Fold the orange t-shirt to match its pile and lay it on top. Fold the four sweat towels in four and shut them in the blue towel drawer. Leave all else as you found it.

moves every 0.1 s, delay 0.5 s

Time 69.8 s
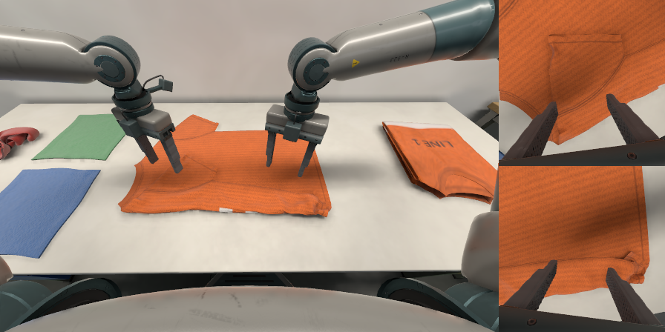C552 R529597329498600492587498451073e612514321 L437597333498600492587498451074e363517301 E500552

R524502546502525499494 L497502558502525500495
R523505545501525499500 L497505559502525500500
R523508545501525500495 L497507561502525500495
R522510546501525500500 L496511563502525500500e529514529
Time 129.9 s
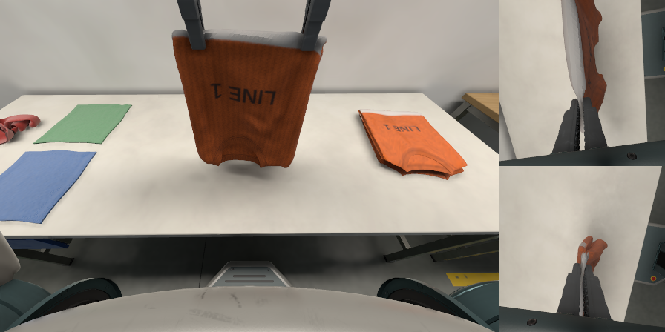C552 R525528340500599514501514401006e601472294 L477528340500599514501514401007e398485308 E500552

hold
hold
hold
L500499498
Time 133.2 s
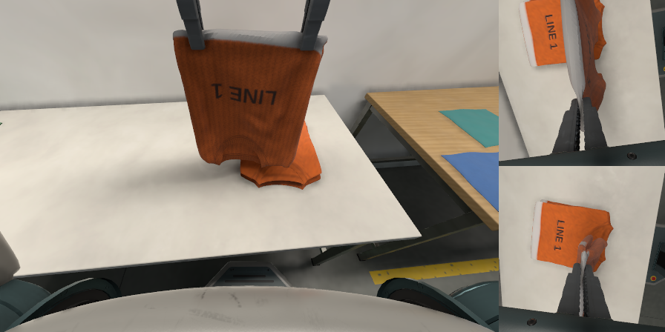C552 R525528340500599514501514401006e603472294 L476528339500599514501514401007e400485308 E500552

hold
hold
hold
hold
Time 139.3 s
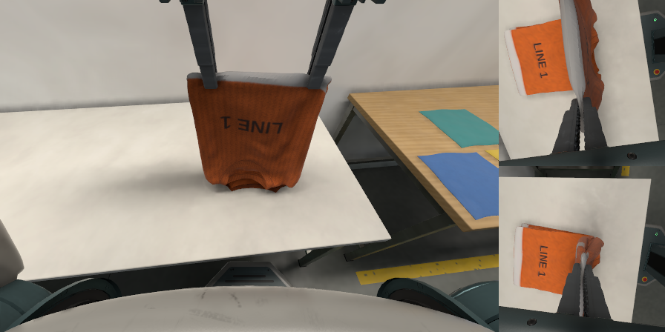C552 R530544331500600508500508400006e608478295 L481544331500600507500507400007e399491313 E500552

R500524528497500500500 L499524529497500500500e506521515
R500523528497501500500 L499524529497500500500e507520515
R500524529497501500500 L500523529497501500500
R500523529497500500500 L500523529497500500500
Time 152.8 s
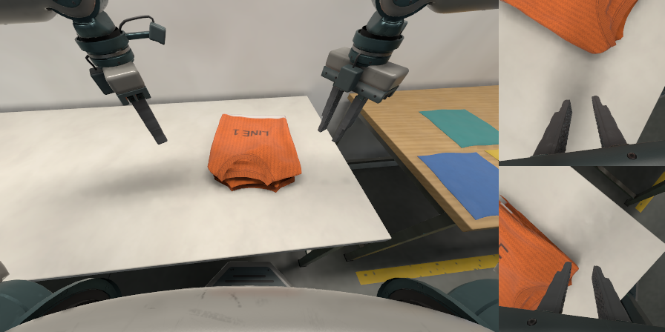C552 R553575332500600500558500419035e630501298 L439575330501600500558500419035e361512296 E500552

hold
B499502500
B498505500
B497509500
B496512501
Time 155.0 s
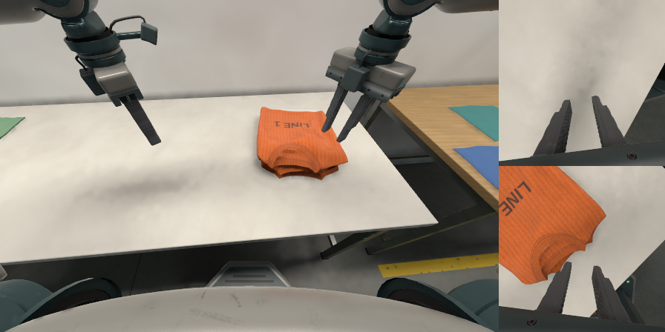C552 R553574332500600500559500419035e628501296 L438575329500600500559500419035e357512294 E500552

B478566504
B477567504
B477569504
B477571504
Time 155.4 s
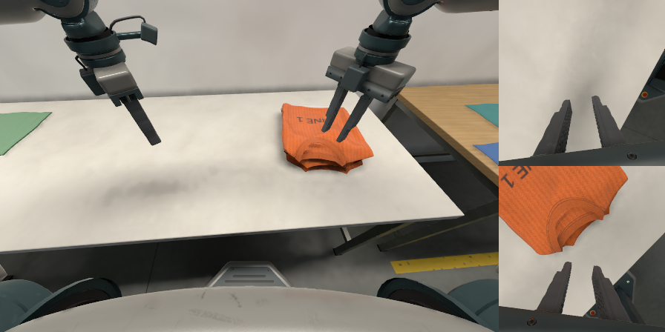C552 R553574332500600500559500419035e627501296 L438575329500600500559500419035e357512294 E500552

B476573504
B476573505
B475574505
B475575505
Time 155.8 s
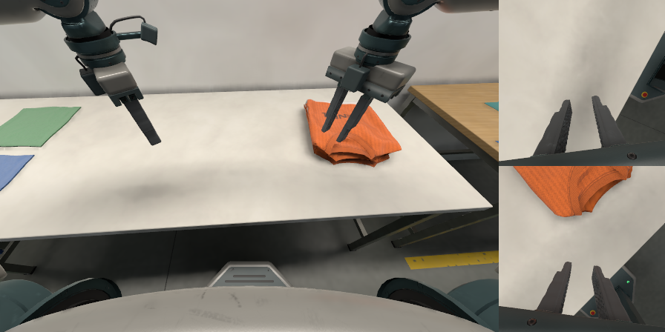C552 R553574332500600500559500419035e627501296 L438575329500600500559500419035e357512293 E500552

L500499499 B475576504
B475576505
B475576505
B474576505
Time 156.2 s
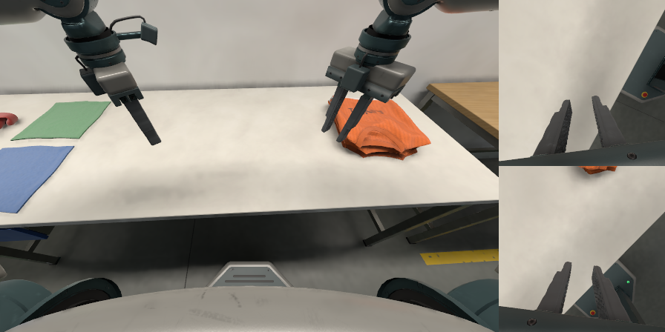C552 R553574332500600500559500419035e627501296 L438575329500600500559500419035e357512293 E500552

B475576504
B475576505
B475575505
B475575505
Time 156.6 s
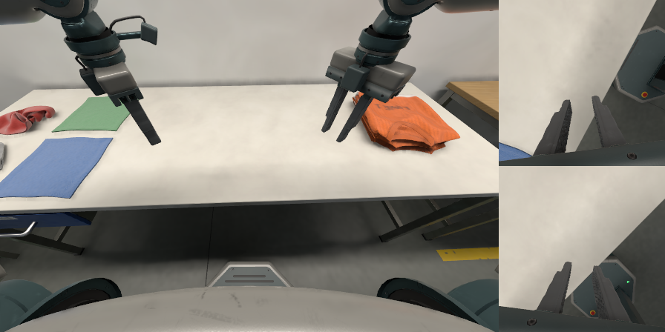C552 R553574332500600500559500419035e631501297 L438575329500600500559500419035e360512295 E500552

B475574504
B476573504
B476571504
B477570505
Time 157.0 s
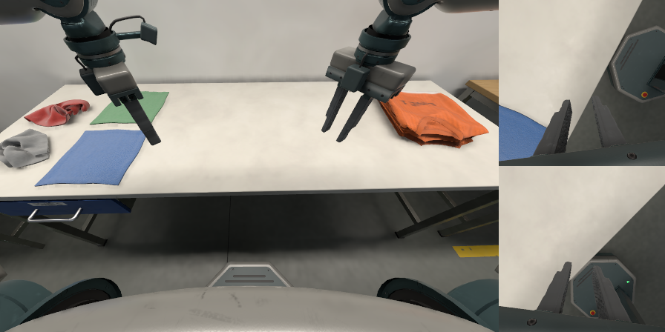C552 R553574332500600500559500419035e627501296 L438575329500600500559500419035e356512293 E500552

B477569505
B478567504
B478565503
B479563504
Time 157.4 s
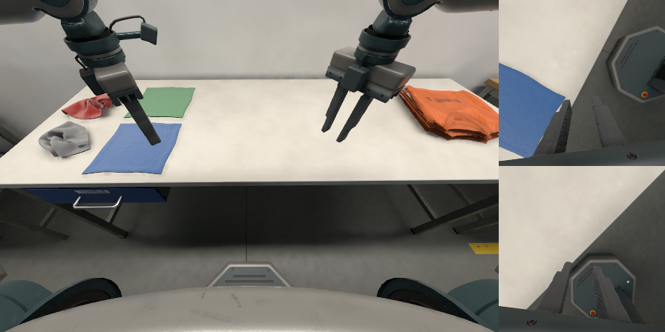C552 R553574332500600500559500419035e627501296 L438575329500600500559500419035e357512294 E500552

B480561504
B481559504
B482557503
B482554503
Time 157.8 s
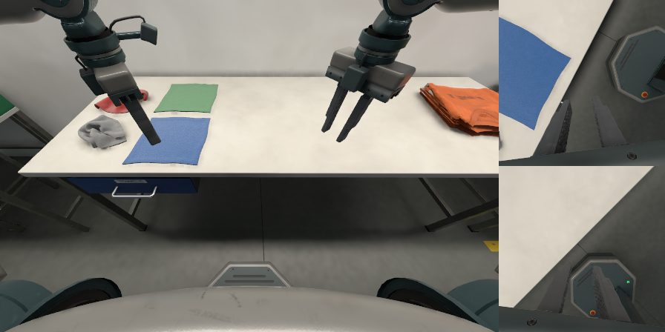C552 R553574332500600500559500419035e628501296 L438575329500600500559500419035e357512294 E500552

B483551503
B484548503
B485545503
B486542503
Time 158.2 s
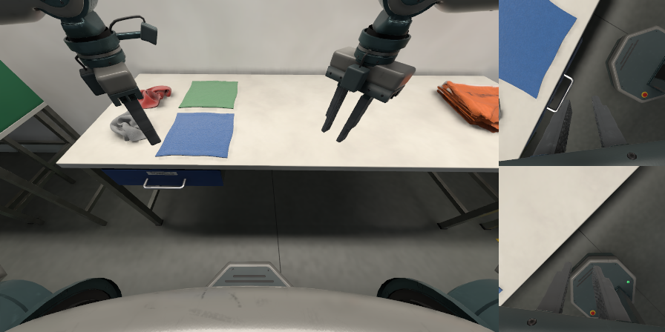C552 R553574332500600500559500419035e628501296 L438575329500600500559500419035e358512294 E500552

B487539503
B488535502
B489532502
B491529502
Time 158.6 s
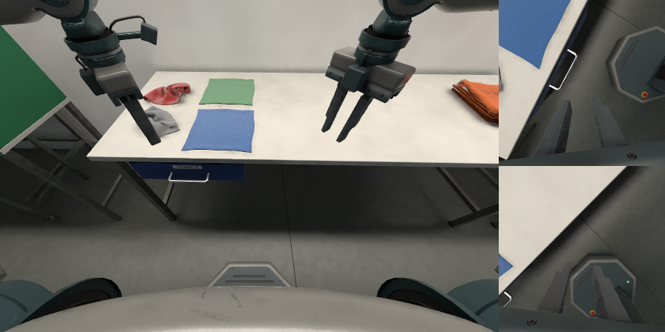C552 R553574332500600500559500419035e629501297 L438575329500600500559500419035e358512294 E500552

B492526501
B493522501
B494518501
B495514501
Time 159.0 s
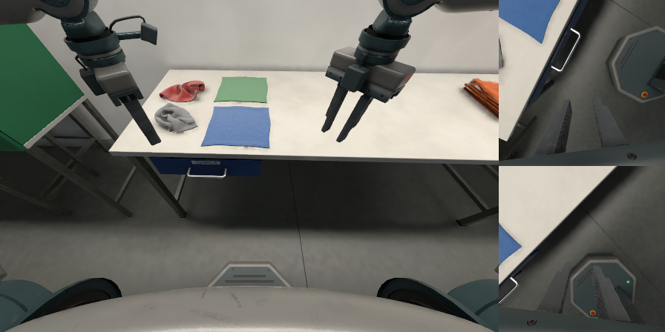C552 R554574332500600500559500419035e630501297 L438575329500600500559500419035e359512294 E500552

B496511501
B497508501
hold
hold
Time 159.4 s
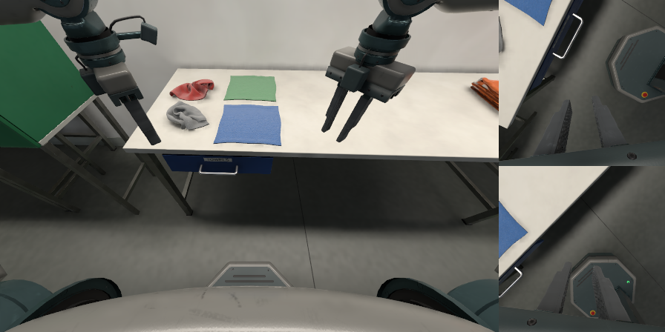C552 R554574332500600500559500419035e631501297 L438575329500600500559500419035e361512295 E500552

hold
hold
hold
hold
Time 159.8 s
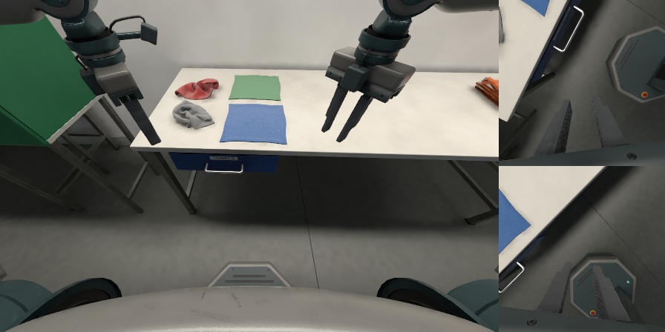C552 R553574332500600500559500419035e631501297 L438575329500600500559500419035e361512295 E500552

B502500500
B509500498
B521501496
B534501494
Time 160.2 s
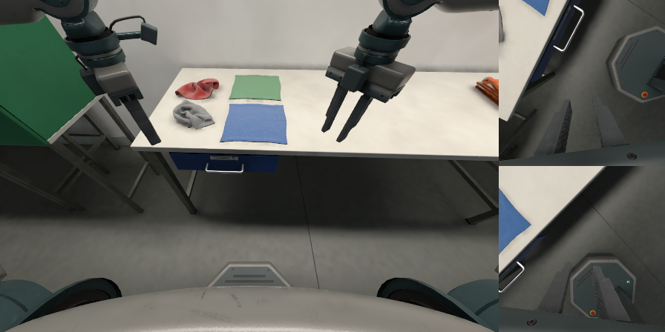C552 R553574332500600500559500419035e631501297 L438575329500600500559500419035e360512295 E500552

B544502493
B551502491
B552502491
B549501491
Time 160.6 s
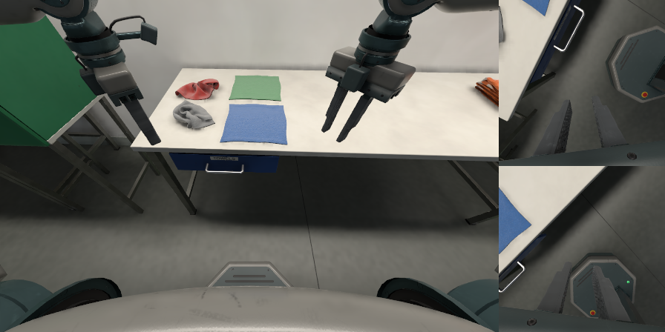C552 R553574333500600501559501419035e631501300 L438574330500600501559501419035e361512298 E500552

B542501493
B533501494
B520500497
hold
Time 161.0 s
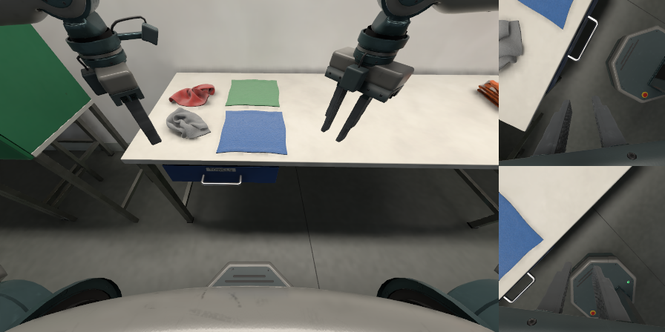C552 R553575333500600500559500419035e631501300 L438575330500600500559500419035e361512298 E500552

hold
hold
hold
hold
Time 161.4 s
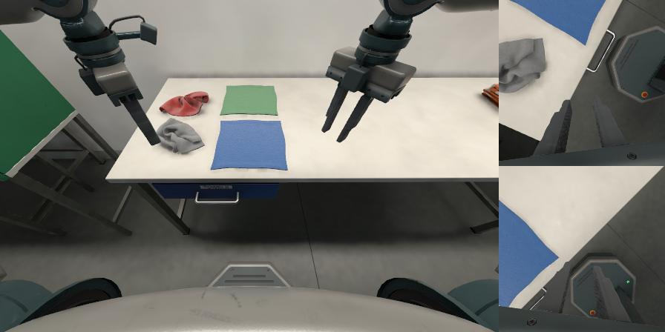C552 R553574332500600500559500419035e631501296 L438575329500600500559500419035e360512294 E500552

hold
hold
hold
hold
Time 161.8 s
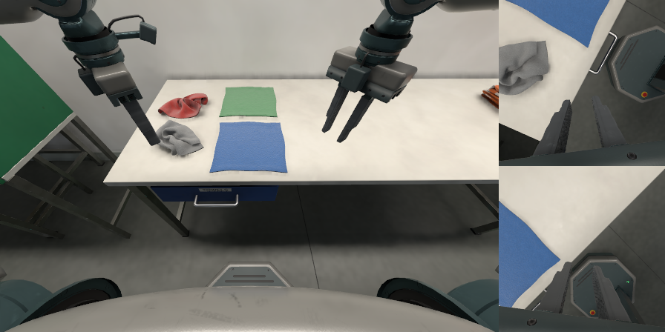C552 R553574332500600501559501419035e631501298 L438574329500600501559501419035e360512296 E500552

hold
hold
R498503507500502500500 L504503507500502500500
R495507515500504500500 L507507515500504500500
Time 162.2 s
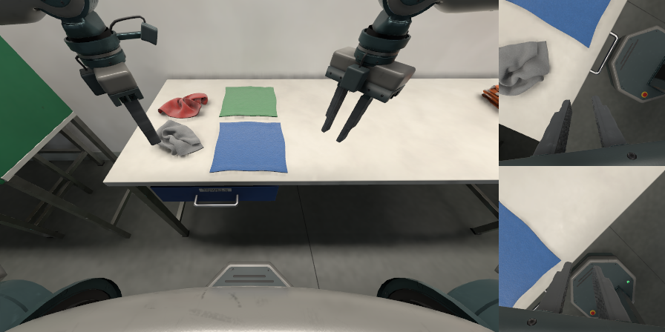C552 R553574332500600500559500419035e631501297 L438575329500600500559500419035e360512295 E500552

R491512526499507500500 L513512527499507500500
R487517536499509500500 L516517537499509500500
R485521544499511499500e472506532 L521521546499511499500
R483524549499512499500e468507534 L523523551499512499500
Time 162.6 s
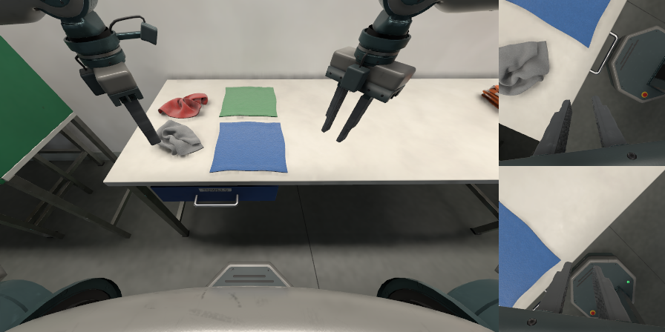C552 R553574332500600500559500419035e631501297 L438575329500600500559500419035e361512295 E500552

R482525552499513499500e465509535 L524525554499513499500
R481525553499513500500e463513536 L525525555499513499500
R481526554499514500500e462515535 L525526556499513499500
R481526554499514500500 L525526557499514499500
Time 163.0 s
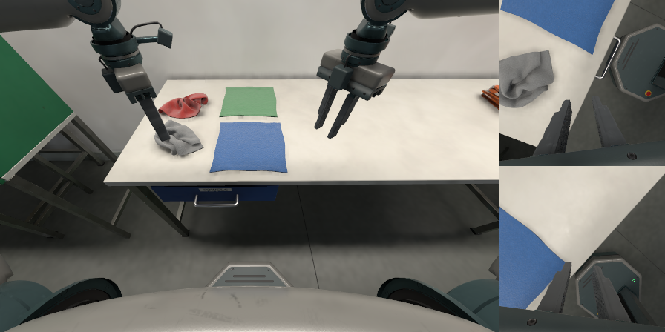C552 R550579342500600499552499414035e625503304 L442579340500600499552499414035e366514303 E500552

R481526555499514499500 L525526557499514499500e544518536
R481526555499513499500 L525526557500514499500e546518535
R481526555500513499500 L526525557500513500500
R481525554500514500500 L525525556500513500500
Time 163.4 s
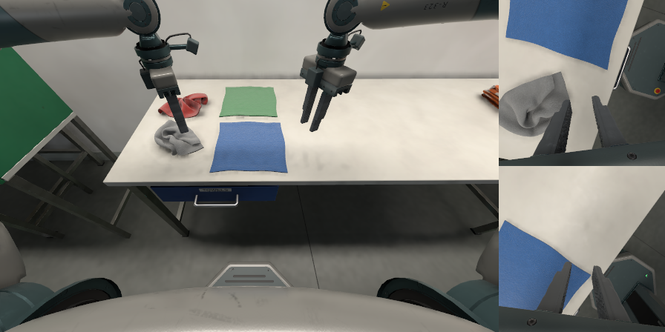C552 R543588361501600496537496407035e614506315 L451588359501600496538496407035e377519315 E500552

R481525554500514500500 L526526556500514499500
R481525554500514500500 L525525556500514499500
R482524551500513499500 L524524553500513499500
R483522547500512499500 L521522549500512499500e560522522
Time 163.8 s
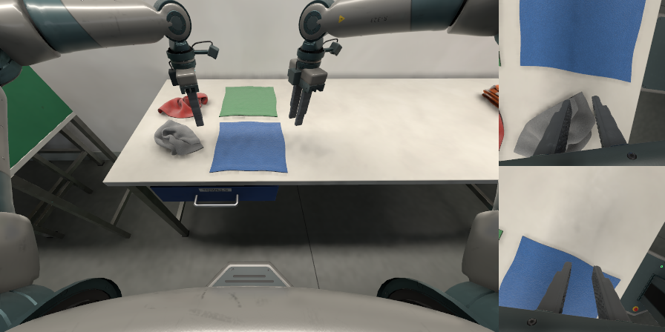C552 R538596376501600493525493403035e601512325 L458596374501600494525494403035e390524326 E500552

R486518539500510499500 L518518540500510500500e555520517
R488514530500508500500 L515514532501508500500e548516513
R493508519 L510508520501505500500
hold
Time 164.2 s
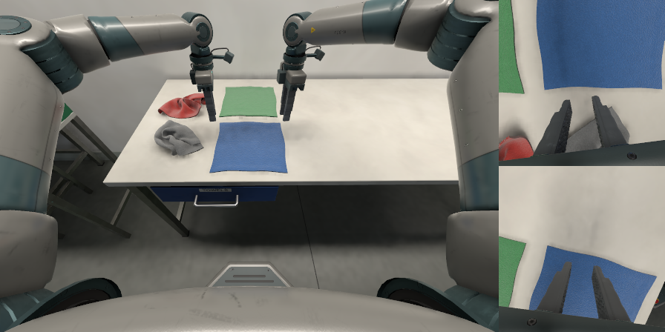C552 R532604393500600492510492401035e587521334 L465604392500600492511492401035e407533335 E500552

hold
hold
hold
hold
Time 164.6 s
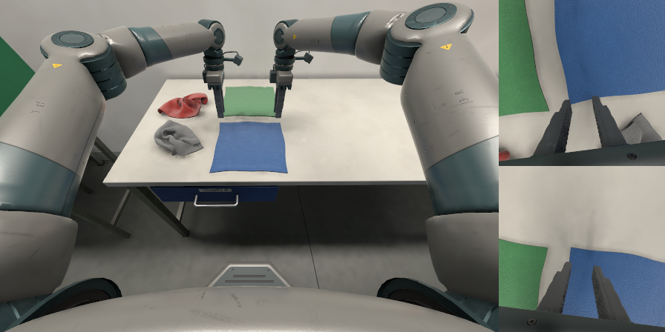C552 R528609403500600490501490400035e574529338 L470609403500600490501490400035e422537339 E500552

R500499499
R500500499
R501502498 L500502499
R503506498 L500506498
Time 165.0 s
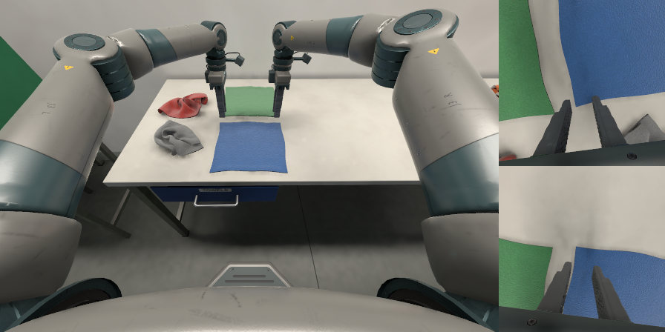C552 R528610405500600491500491400035e573530339 L471610404500600491500491400035e423538339 E500552

R505512497499500500500 L500512498499500500500
R506517497 L500517498
R506521497 L500521498
R505523498499500500500 L500523498499500500500
R503524498 L500524498
R501523498 L500523498
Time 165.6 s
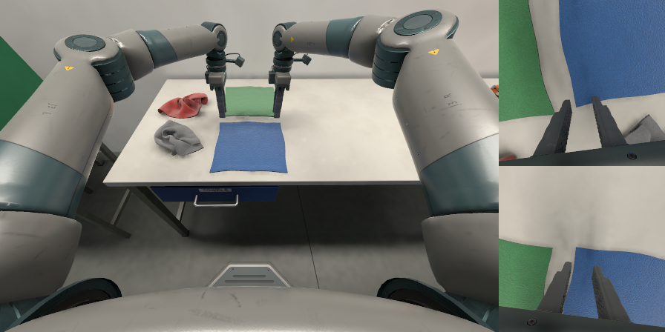C552 R529611404500600491500491400035e574531339 L471611404500600491500491400035e423539339 E500552

R500519498 L501520498
R500515498 L500515498
R500509498 L500508499
hold
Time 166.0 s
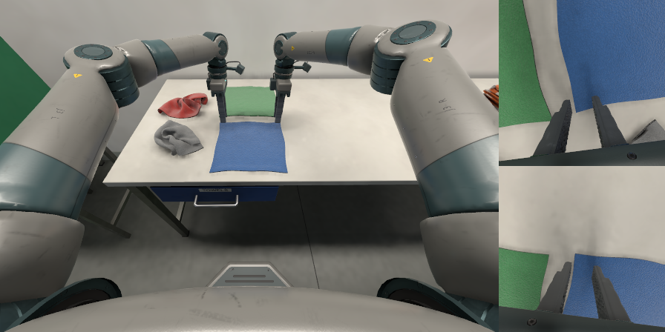C552 R530618404500599490500490401035e575535339 L471618404500599490500490401035e423543340 E500552

hold
hold
R500503498499500500496 L500502497500500500496
R500503496499500500491 L500503496500500500492
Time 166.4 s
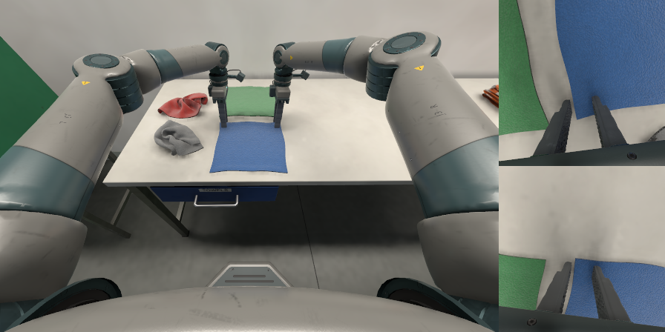C552 R530624404500599490500490401035e575538340 L471624404500599490500490401035e423547340 E500552

R500503495 L500502495500500500493
R500503494500500500494 L500502494499500500492
R500503493 L500502494
R500503493500500500496 L500502494499500500497
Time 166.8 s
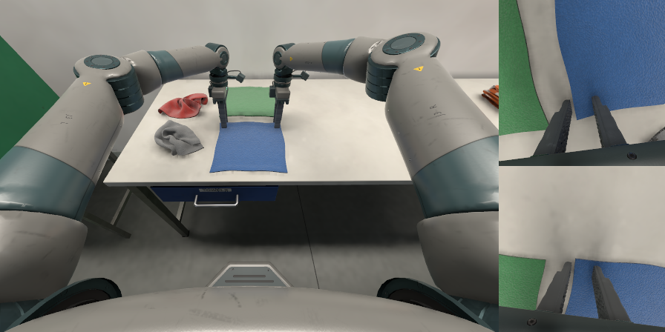C552 R530624404500599490500490401026e575538340 L471624404500600490500490400027e423547341 E500552

R500503493e497499501 L499502494
R500503494499500500494e497500500 L499502495500500500495
R500503494e496501501 L499502495
R500503495499500500495e499504501 L499503495500500500495e501499499
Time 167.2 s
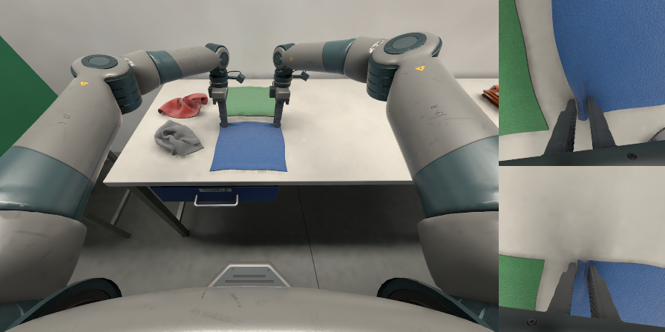C552 R530624403500600490500490400021e576537340 L471624403500599490500490401019e423547340 E500552

R500503494500500500495 L499503495500500500495e500498500
L499503495
R501503495
L500503496
